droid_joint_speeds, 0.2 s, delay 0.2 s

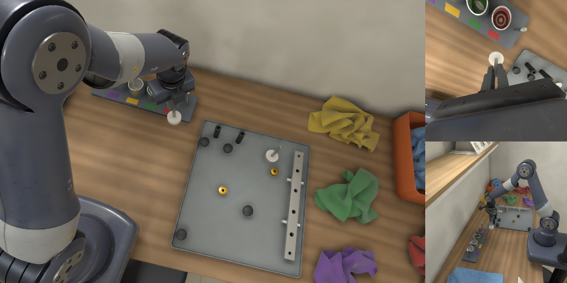R joints 10 37 93 0 50 -57, 489 -78 160, 0 0 -100, 73 -69 0, 9. Torso joints 581. Base. Camera 140 -228 812, 39 1 -92, 28 -95 11

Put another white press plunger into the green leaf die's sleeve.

[-0.40, 0.33, -0.63, -0.02, 0.30, 0.39, 1.00, 0.000, 0.000, 0.000, 0.00]
